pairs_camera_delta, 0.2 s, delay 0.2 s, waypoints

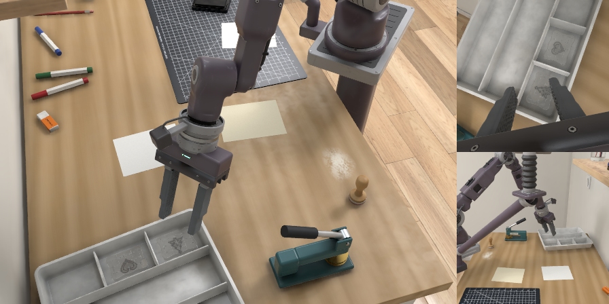R -81 110 856, -22 86 46, -85 -40 35, 48. Camera 824, -1 -65 -76

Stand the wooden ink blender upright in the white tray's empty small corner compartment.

position x=+105 y=-30 z=+27 rotation rx=-2.3 ry=-20.0 rz=-23.2 grip=+22
